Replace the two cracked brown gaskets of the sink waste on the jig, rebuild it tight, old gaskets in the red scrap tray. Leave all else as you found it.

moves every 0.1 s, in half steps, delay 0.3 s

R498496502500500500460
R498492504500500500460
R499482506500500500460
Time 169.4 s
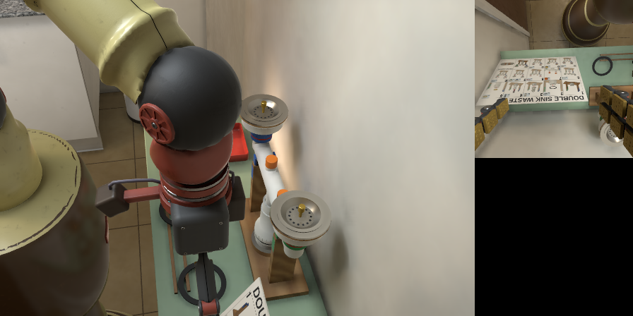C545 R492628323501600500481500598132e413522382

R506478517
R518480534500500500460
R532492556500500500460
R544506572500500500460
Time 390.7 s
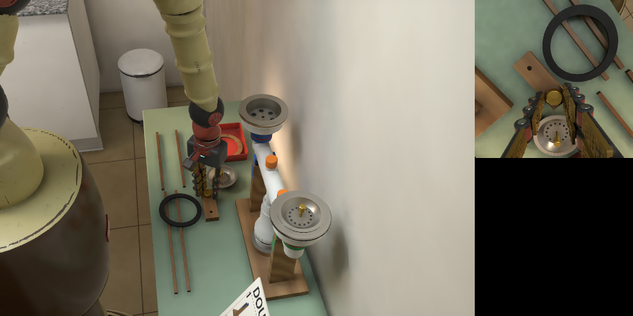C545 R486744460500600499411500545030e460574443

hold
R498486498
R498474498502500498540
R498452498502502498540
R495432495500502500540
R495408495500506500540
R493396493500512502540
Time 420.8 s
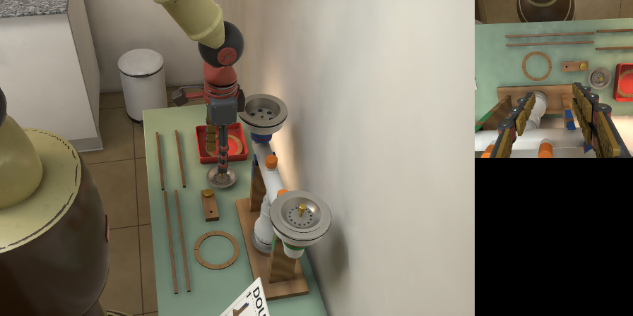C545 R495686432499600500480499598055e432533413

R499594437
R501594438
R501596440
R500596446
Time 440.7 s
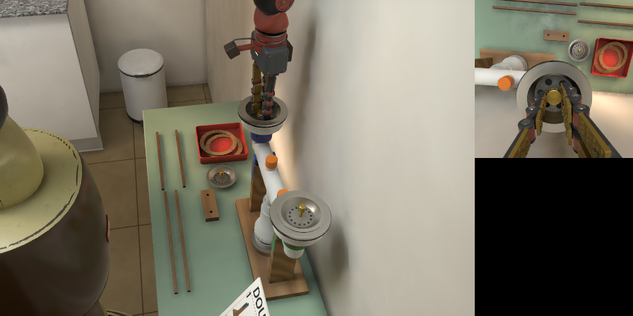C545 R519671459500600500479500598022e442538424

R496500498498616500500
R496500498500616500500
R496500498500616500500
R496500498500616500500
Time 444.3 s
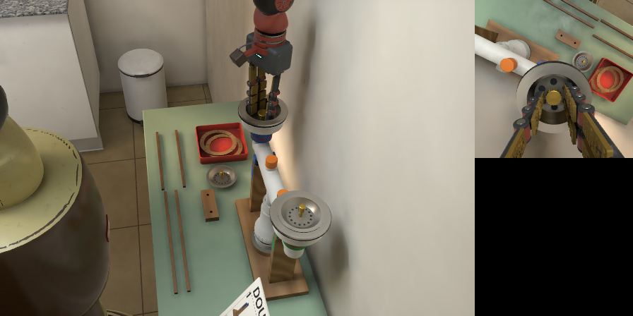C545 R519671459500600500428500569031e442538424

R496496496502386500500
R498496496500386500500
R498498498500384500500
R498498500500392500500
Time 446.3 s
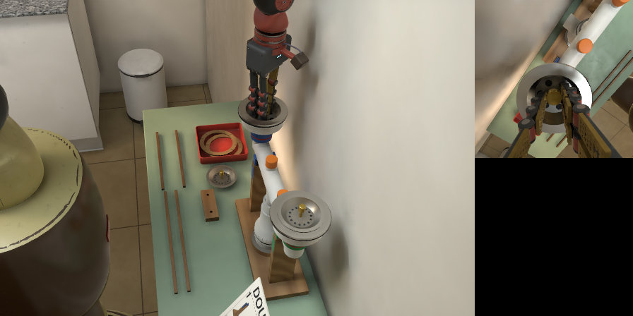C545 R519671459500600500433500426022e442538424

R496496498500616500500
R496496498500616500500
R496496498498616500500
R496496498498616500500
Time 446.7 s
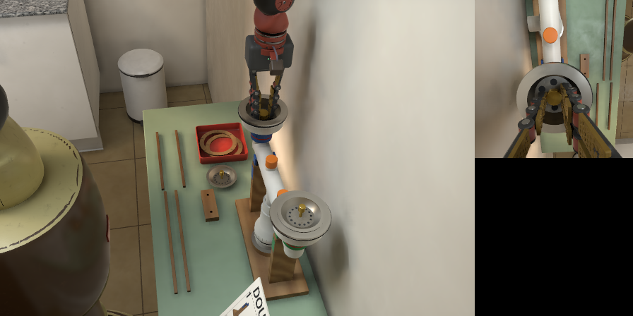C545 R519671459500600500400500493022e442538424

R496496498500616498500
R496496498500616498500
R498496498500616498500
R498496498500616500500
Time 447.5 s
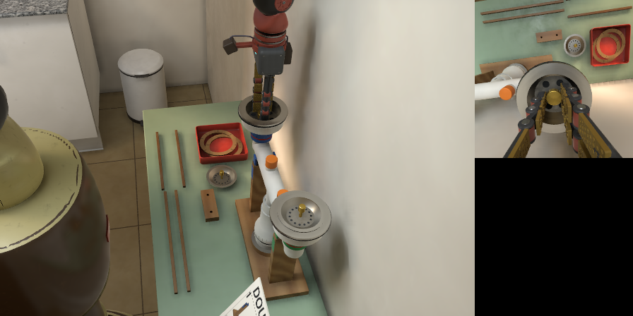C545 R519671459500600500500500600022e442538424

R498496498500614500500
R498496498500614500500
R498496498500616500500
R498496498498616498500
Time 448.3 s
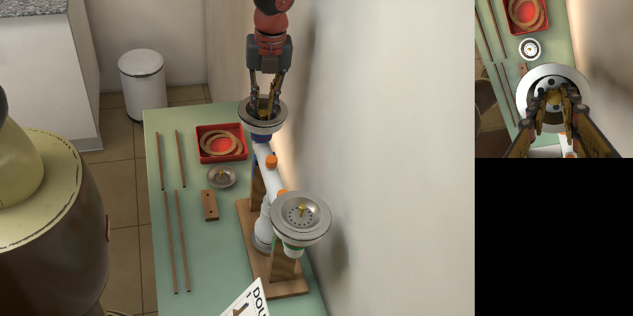C545 R519671459500600500600500493022e442538424

R498494498500504500500
hold
hold
hold
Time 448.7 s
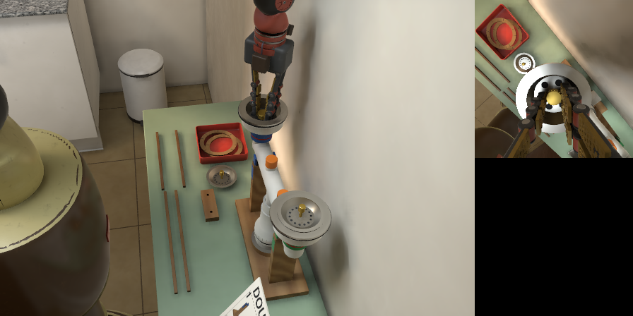C545 R519671459500600500589500454022e442538424

hold
R496494496
hold
R496492498
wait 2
R496492498500500500510
R496492498500500500509
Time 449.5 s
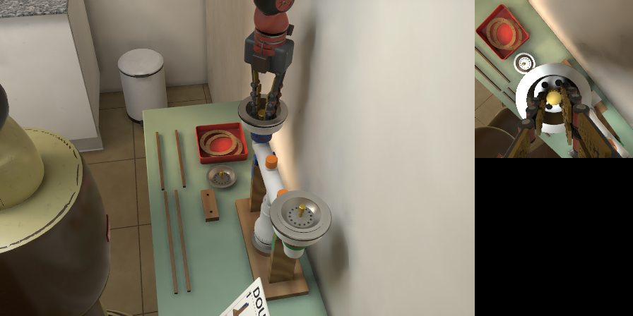C545 R519671459500600500589500454022e442538424

hold
hold
hold
R500500496
R500498496500476500500
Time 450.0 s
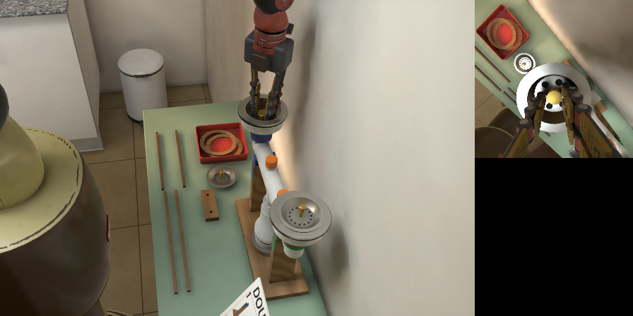C545 R518671459500600500589500454029e441538424

R498498496500432500500
R496496498502398500500
R496496498502386500500
R498496498502386500500
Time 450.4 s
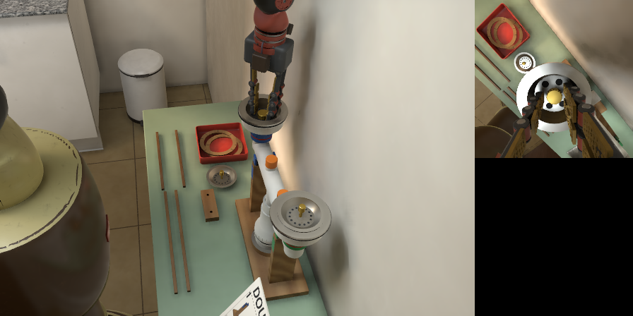C545 R518671459500600500589500455031e442538424

R498498496500386500500
R498498496500386500500
R498496498500384500500
R498496498500384500500
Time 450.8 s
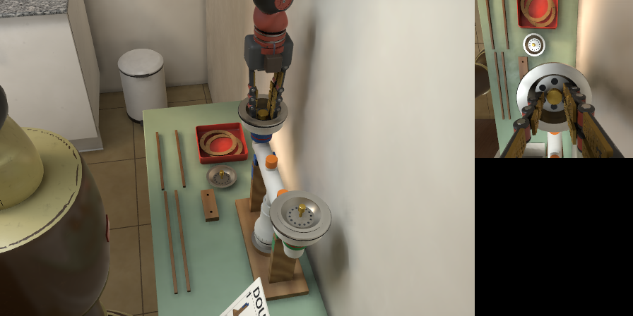C545 R518671459500600500594500533031e442538424

R496496498500384502500
R496496496502386502500
R498496498502386500500
R498496496502386500500
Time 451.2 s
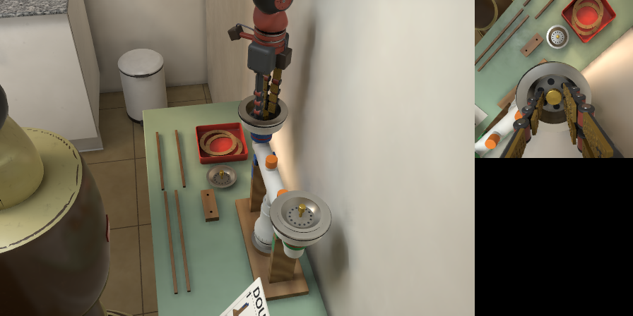C545 R519671459500600500540500591031e442538424

R498496498500384500500
R498496498500384500500
R498498498500384500500
R498498498500386500500
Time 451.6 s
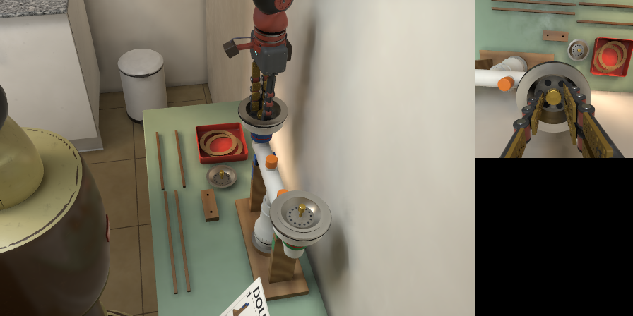C545 R518671459500600500461500592031e442538423

R498498498502386500500
R498496496502386500500
R496496496500384500500
R496496498500384500500
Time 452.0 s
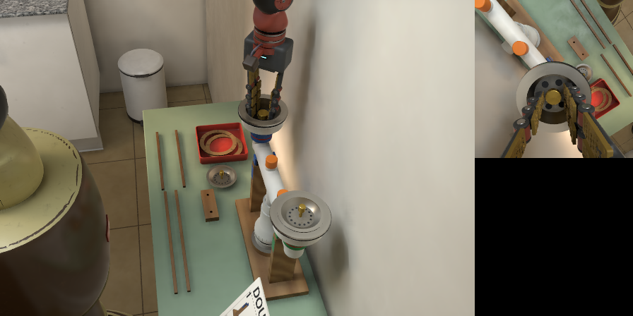C545 R518671459500600500406500534031e442538424

R498496498500386500500
R498496498500410500500
R498496498500452500500
hold
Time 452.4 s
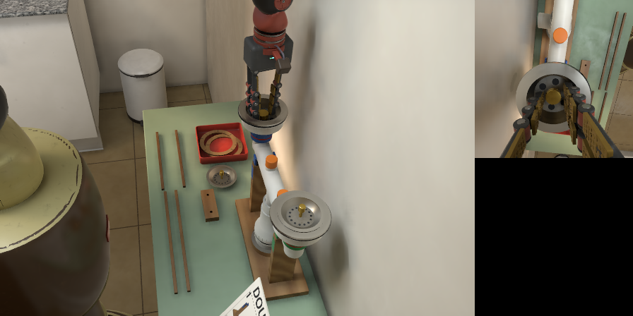C545 R518671459500600500411500455031e442538424

hold
R498496496502502500483
hold
hold
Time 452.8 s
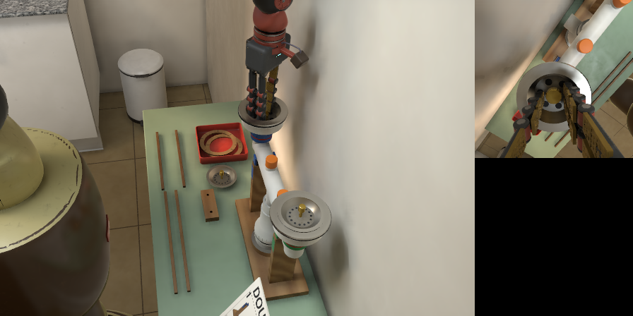C545 R518671459500600500437500423031e442538424

hold
hold
hold
hold
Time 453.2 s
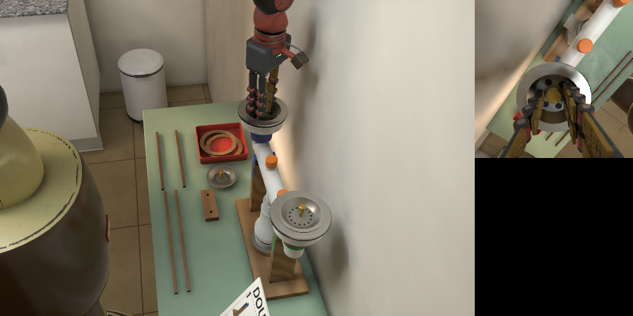C545 R518671459500600500436500423030e442538423

hold
hold
hold
R496498498500524500500
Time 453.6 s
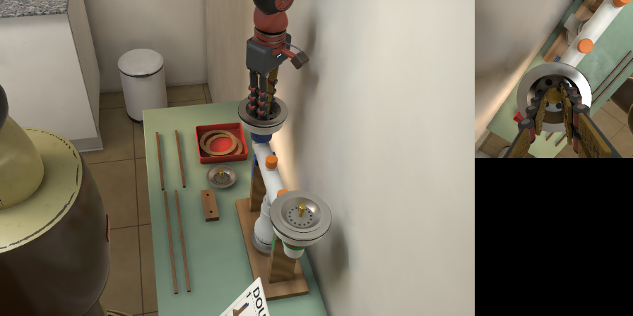C545 R519671459500600500436500423023e442538423

R496498498498568500500
R496498498498600500500
R496498496500614500500
R496498496500616500500
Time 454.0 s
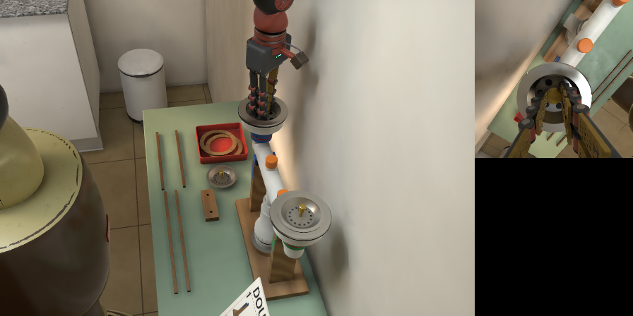C545 R519671459500600500432500427022e442538423

R496498496500616500500
R496498498500614500500
R496498498500614500500
R496496498500616500500
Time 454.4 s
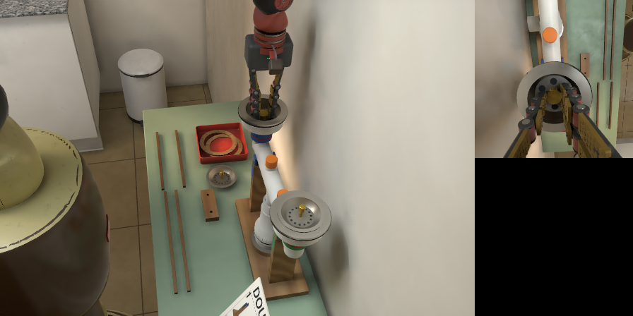C545 R519671459500600500400500494022e441538423

R496496498500616500500
R496496498498614500500
R496496498498614500500
R496496498498616500500
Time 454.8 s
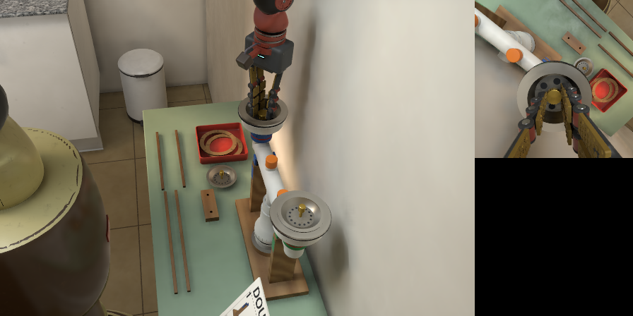C545 R519671459500600500427500568022e442538423

R496496498500616500500
R496496498500616500500
R496496498500616500500
R496496498500614500500
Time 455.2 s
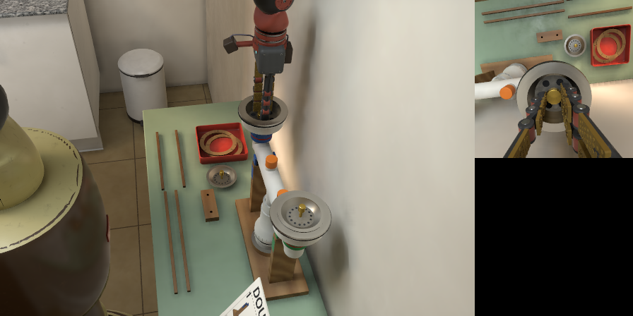C545 R519671459500600500500500600022e442538424

R496496498498614500500
R496496498498616500500
R496496498498616500500
R496496498500616500500
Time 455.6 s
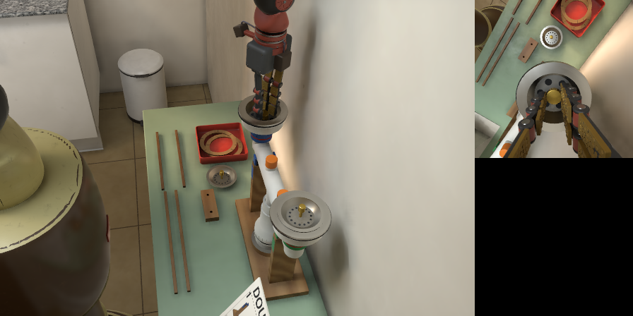C545 R519671459500600500573500568022e442538423

R496496498500614500500
R496496498500590500500
R496496498500548500500
hold
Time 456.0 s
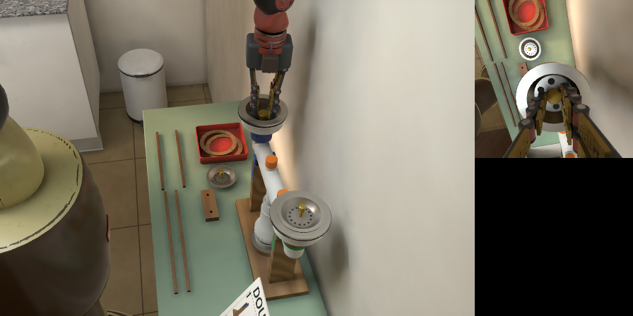C545 R519671459500600500600500493022e442538423

hold
hold
R496496498500498500510
R496496498500498500509
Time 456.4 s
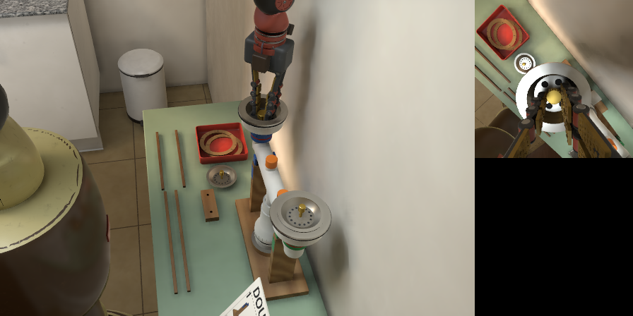C545 R519671459500600500588501453022e442538423

hold
hold
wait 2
R500496498500476500500
R500498498500432500500
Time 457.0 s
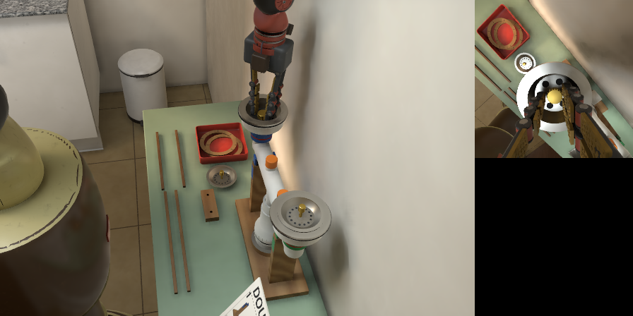C545 R518671459499600500589501454030e442538423

R500498498500398500500
R498496498502386500500
R498494496502386500500
R498496496502386500500
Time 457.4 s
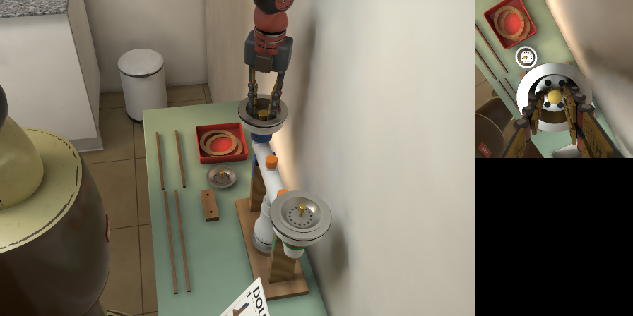C545 R518671459499600500596500473031e442538424

R498498496500384500500
R498498498500384500500
R498496498500386500500
R498496498502386500500
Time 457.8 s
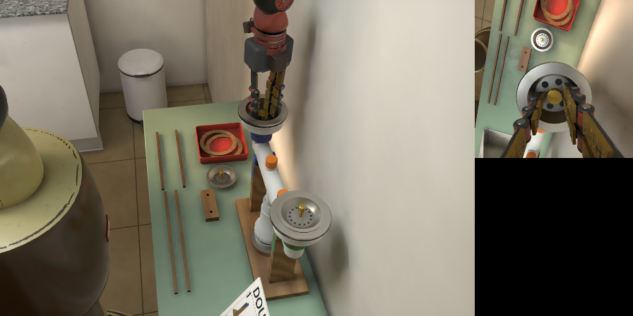C545 R518671459500600500580500560031e442538423

R496496498502384500500
R496496496500384500500
R498496496500386500500
R498496498500386502500
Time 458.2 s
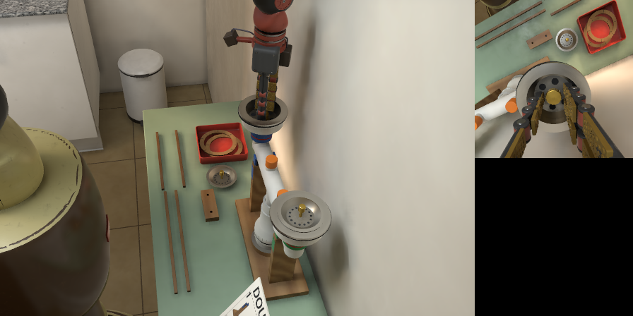C545 R518671459500600500511500599031e442538424

R498498498500386502500
R498498498500384500500
R498496498502384500500
R498496498502384500500
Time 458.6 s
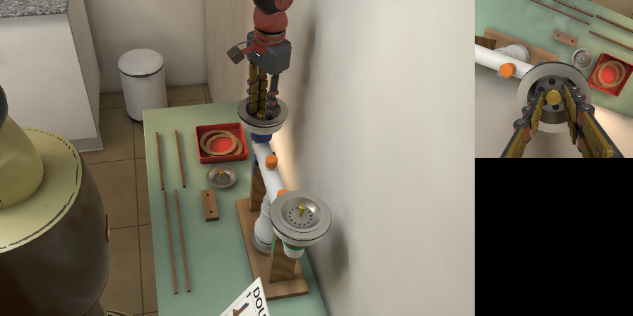C545 R518671459500600500435500576031e442538424

R498496496502386500500
R498496496500386500500
R498496498500386500500
R498496498502384500500
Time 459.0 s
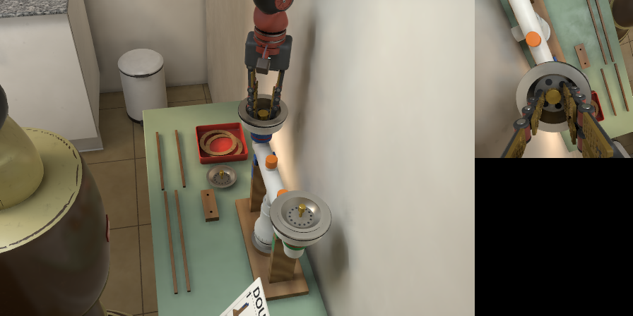C545 R518671459500600500400500504031e442538424

R496498498502408500500
R496496496500454500500
R496496498500488500500
R498496498
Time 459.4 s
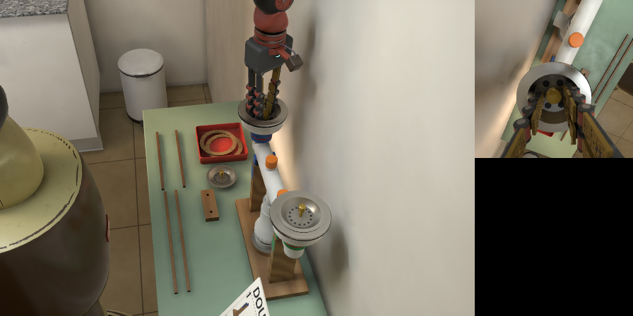C545 R519671459500600500428500431031e442538424

R498498498500500500483
hold
R498496498
hold
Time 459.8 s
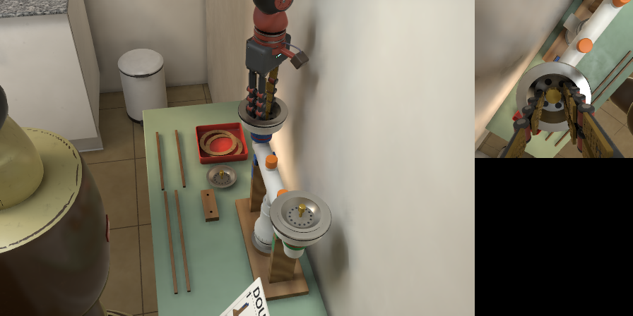C545 R518671459500600500436500423031e442538423

hold
hold
hold
hold
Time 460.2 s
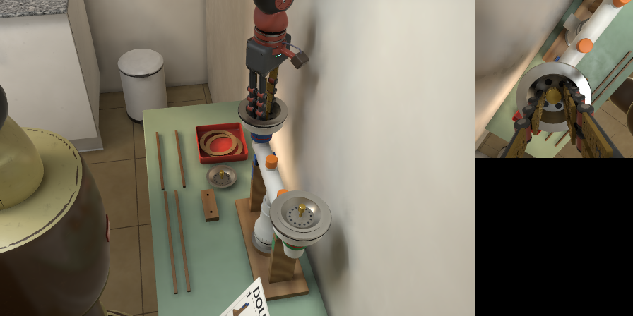C545 R518671459500600500436500423027e442538424

hold
hold
R498496496500524500500
R498496496500568500500
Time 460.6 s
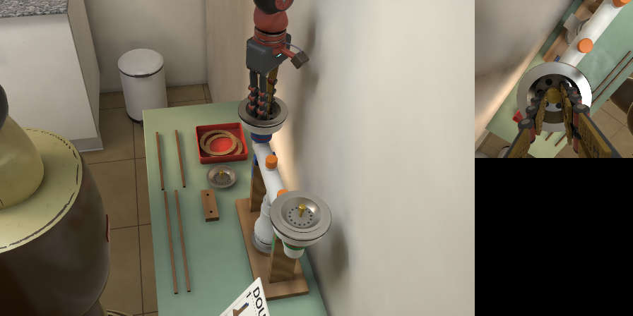C545 R518671459500600500436500423023e442538424

R496496496500602498500
R496496496500614498500
R496496496498614500500
R496496496500616500500
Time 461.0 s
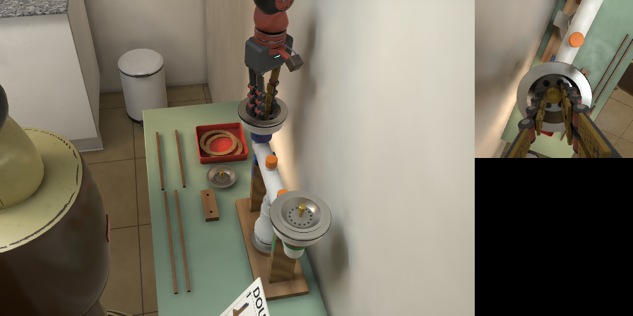C545 R519671459500600500416500446022e442538424

R496496496500616500500
R496496496500616500500
R495496495498614500500
R495496495498614500500
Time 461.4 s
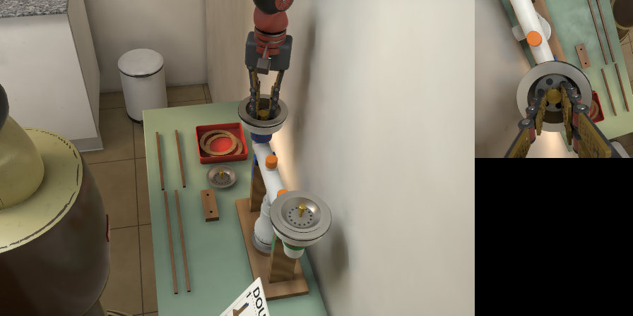C545 R519671459500600500403500524022e442538423

R495496495498616500500
R494496497500616500500
R494496497500616500500
R494496497498616500500
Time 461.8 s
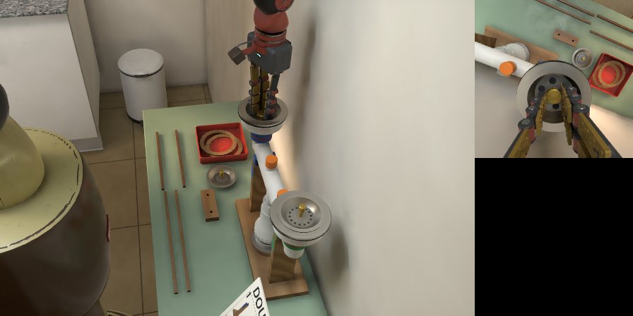C545 R519671459500600500451500587022e442538423

R494496497498616500500
R494496497500614500500
R496496498500614500500
R496496498500616500500
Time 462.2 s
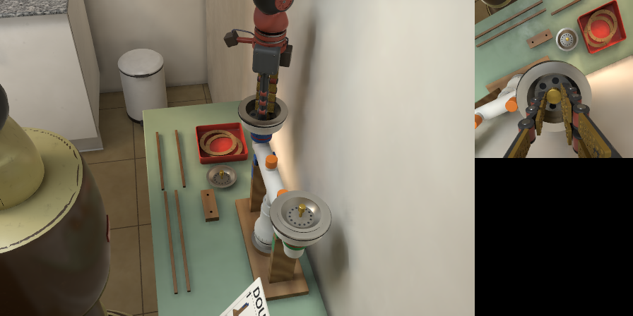C545 R519671459500600500531500595022e441538423

R496496500500616500500
R496496500500616500500
R496496500500614500500
R496496500500614500500
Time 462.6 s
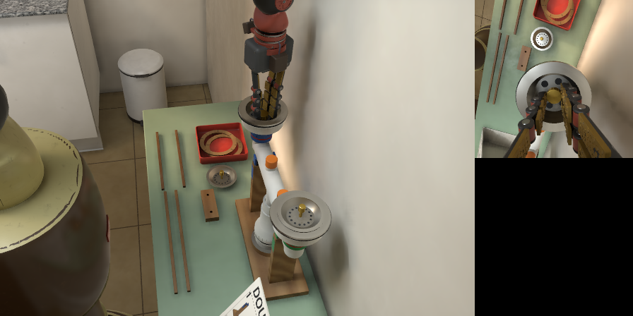C545 R519671459500600500590500543022e442538423

R496496500500590500500
R498496500500548500500
hold
hold
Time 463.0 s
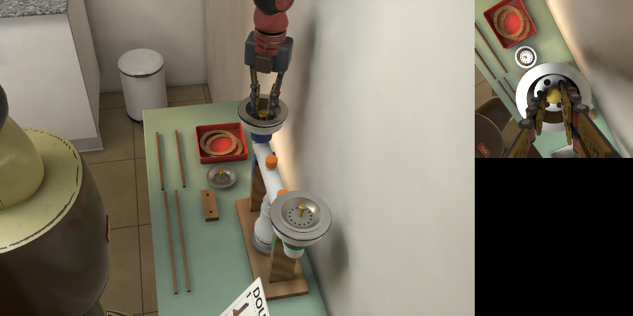C545 R518671459500600500594500465022e442538423

hold
R498496498500500500510
R498496498500500500509
hold
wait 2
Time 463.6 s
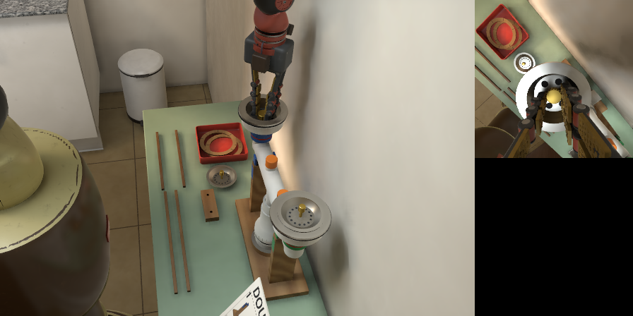C545 R518671459500600500589500454022e442538424

hold
R498496498500476500500
R498496498502432500500
R496496498502398500500
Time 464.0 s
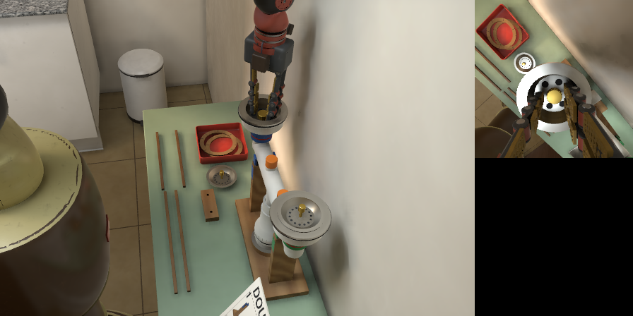C545 R518671459500600500589500454032e442538424

R496496498502386500500
R498496498500384500500
R498496498500384500500
R498498496500386500500
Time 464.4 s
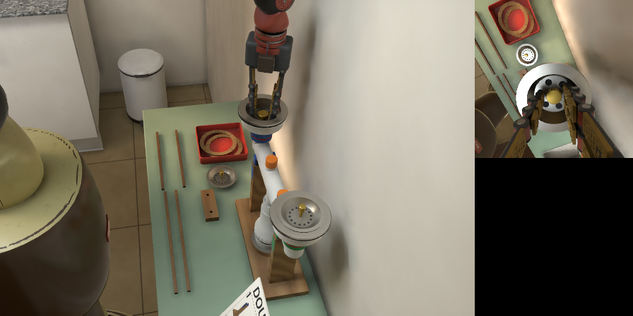C545 R518671459500600500600500492031e442538423

R498498496502386500500
R498496496502386500500
R498496498500384500500
R496496498500384500500
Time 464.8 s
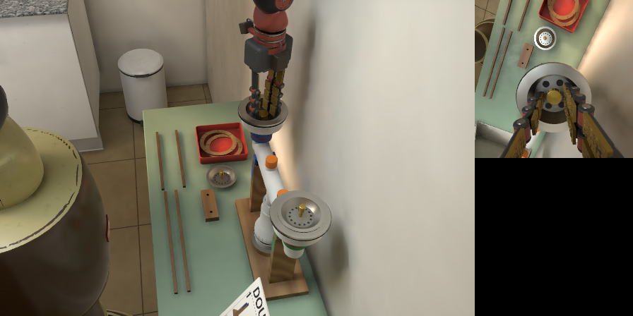C545 R518671459500600500580500560031e442538424

R496498498500384502500
R498496496500386502500
R498496498500386500500
R498496498502386500500
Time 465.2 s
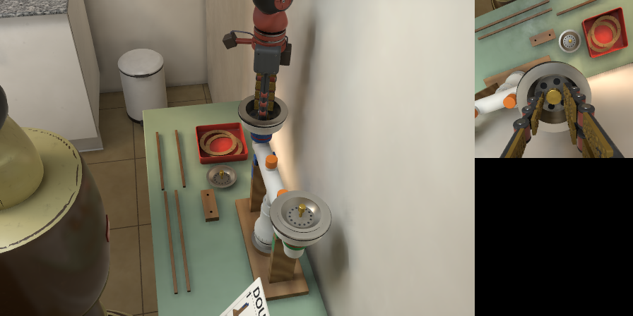C545 R518671459500600500501500600031e442538424

R496496498502384500500
R498496496502384500500
R498496496500386500500
R498498498500386500500
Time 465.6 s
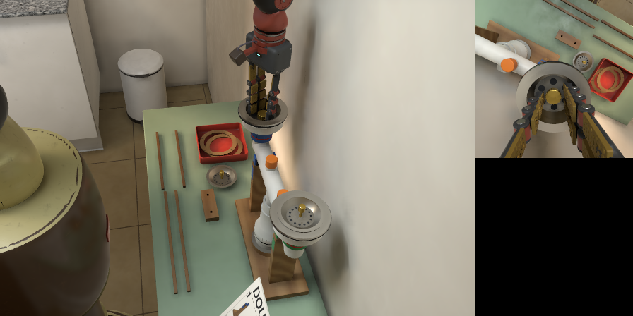C545 R518671459500600500435500576031e442538424

R498498498500384500500
R498498498502384500500
R498496498502386500500
R498496498500410500500
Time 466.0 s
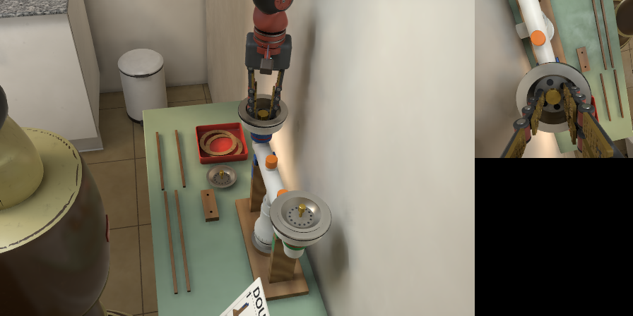C545 R518671459500600500400500495031e442538424

R498496496500452500500
hold
hold
R496496498500502500483
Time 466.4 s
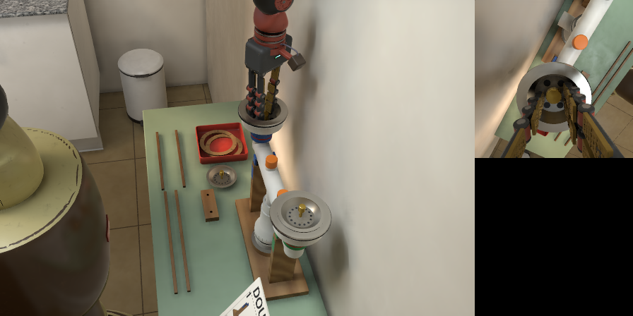C545 R518671459500600500432500427031e442538424

hold
hold
hold
hold
